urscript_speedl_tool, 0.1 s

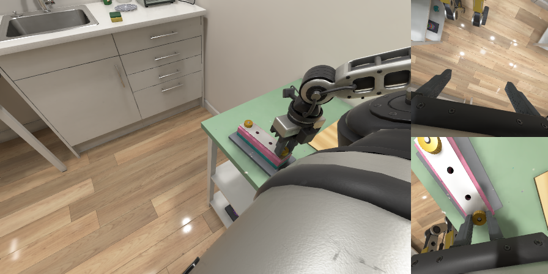R 224 413 316, 0 100 0, 95 0 32, 27. L -355 126 23, 0 100 0, -74 0 -67, 110. Base. Head -42 49. Camera 488, 0 75 66, 100 0 0

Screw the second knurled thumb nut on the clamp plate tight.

speedl(in_tool([0.008, -0.001, 0.002, -0.01, 0.00, 2.20]), a=5) # right
rq_move(254) # right
speedl(in_tool([0.000, 0.000, 0.000, 0.00, 0.00, 0.00]), a=5) # left
rq_move(0) # left
set_base([0.000, 0.000, 0.00])
set_head([0.00, 0.00])
